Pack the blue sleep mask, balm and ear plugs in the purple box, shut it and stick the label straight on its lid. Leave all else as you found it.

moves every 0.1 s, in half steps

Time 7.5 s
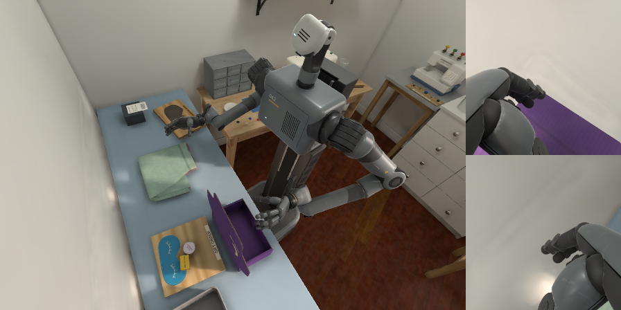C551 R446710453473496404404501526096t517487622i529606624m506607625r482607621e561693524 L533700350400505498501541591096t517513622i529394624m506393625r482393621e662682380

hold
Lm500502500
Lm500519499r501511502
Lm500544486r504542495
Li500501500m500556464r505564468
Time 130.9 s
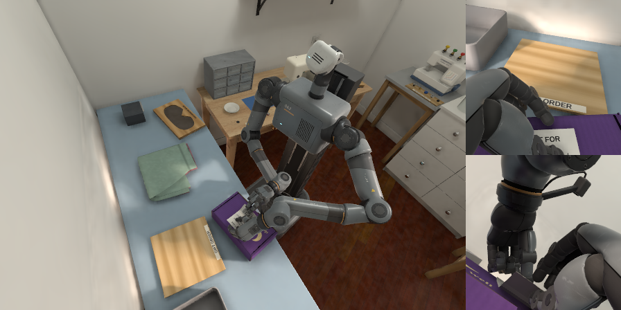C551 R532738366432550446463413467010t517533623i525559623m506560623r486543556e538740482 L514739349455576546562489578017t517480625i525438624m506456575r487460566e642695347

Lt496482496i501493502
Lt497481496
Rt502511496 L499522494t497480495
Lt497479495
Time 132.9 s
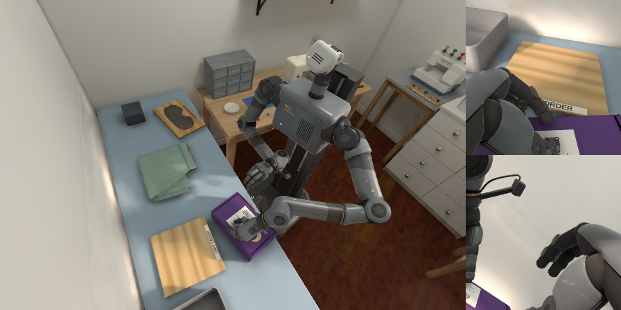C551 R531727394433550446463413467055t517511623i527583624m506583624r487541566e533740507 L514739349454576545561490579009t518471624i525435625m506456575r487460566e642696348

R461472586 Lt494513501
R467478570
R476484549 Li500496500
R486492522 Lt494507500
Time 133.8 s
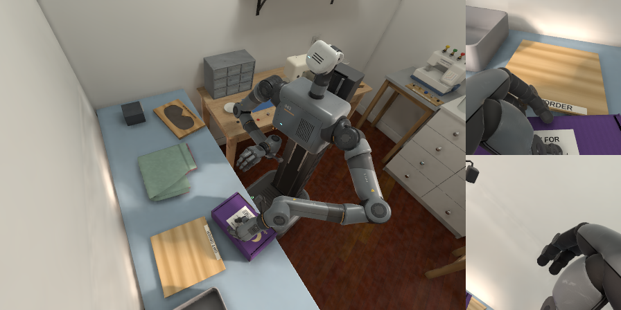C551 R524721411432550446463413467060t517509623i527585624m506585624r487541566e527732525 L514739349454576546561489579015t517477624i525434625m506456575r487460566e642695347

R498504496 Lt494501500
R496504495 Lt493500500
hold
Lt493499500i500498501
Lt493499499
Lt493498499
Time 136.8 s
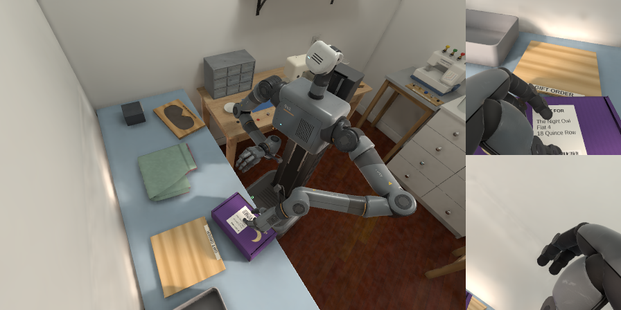C551 R523722411432550446463413467060t517509623i527585624m506585624r487541566e527733524 L531729355454577545560489579019t517478624i526429626m506456575r487460566e659684349

L544448435t500514500i501487500
L546450432
L547450430
L546450432
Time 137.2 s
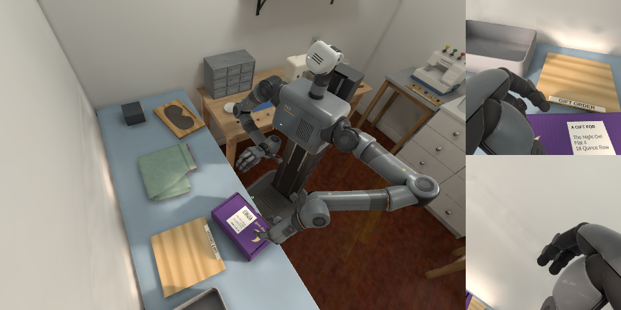C551 R523722410432550446463413467060t517509623i527585624m506585624r487541566e527733524 L542717338455577545560489579039t517491624i527416626m506456575r487460566e666664353

L546450432
L540458440
L533468452
L520478470
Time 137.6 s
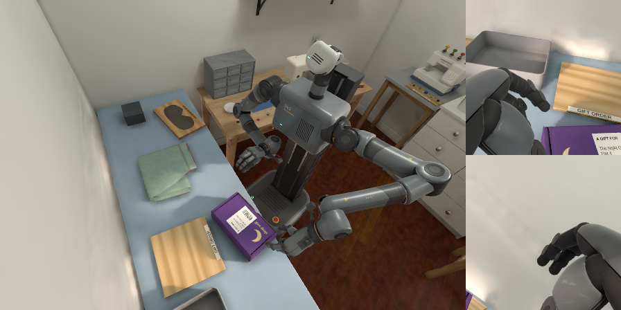C551 R523722410432550446463413467060t517509623i527585624m506585624r487541566e527733524 L549709327455577545560489579040t516492624i527416626m506456575r487460566e670652357

L508492489
hold
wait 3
L499502502
hold
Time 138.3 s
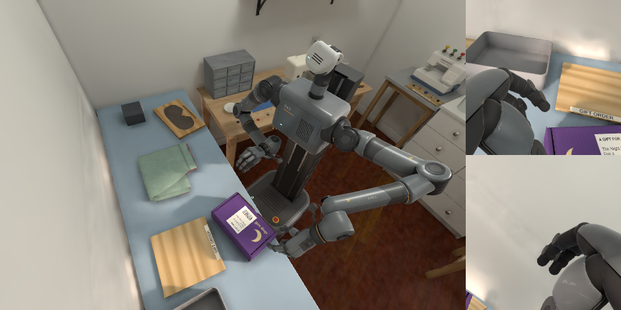C551 R523722410432550446463413467060t517509623i527585624m506585624r487541566e527733524 L550708326455577545560489579040t516492624i527416626m506456575r487460566e670652357

L499500502
hold
hold
hold
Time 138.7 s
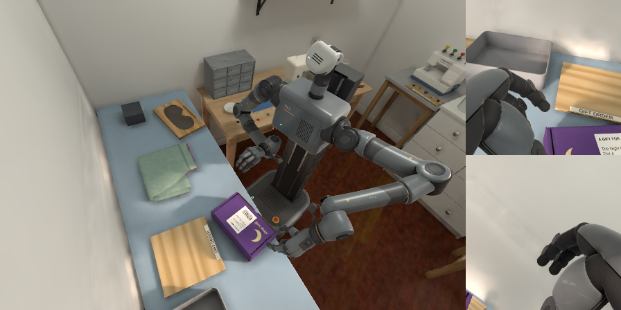C551 R523722410432550446463413467060t517509623i527585624m506585624r487541566e527733524 L550708326455577545560489579040t516492624i527416626m506456575r487460566e670652357

hold
hold
hold
hold
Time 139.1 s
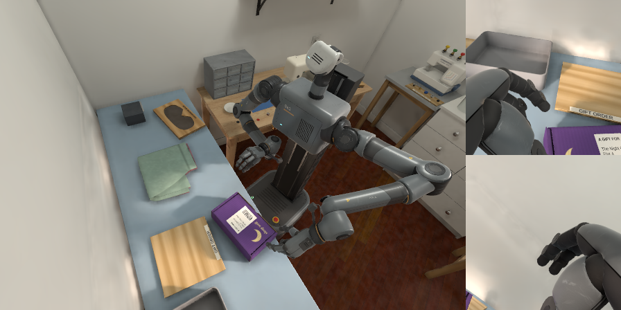C551 R523722410432550446463413467060t517509623i527585624m506585624r487541566e527733524 L550708326455577545560489579040t516492624i527416626m506456575r487460566e670652357

done
